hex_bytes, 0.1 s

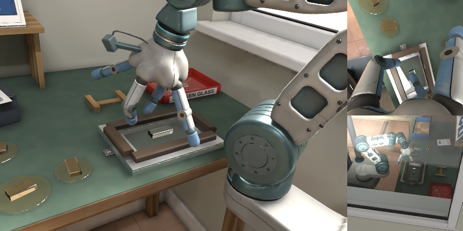R -42 299 561, -28 95 13, 48 2 88, 36, tips 0 -28 158, 124 0 138, 0 28 158, -124 0 138. Camera 1203, 4 47 88, 100 -8 0

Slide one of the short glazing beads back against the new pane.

8467D183080C8048E5C56800800800800800800800800800800800800
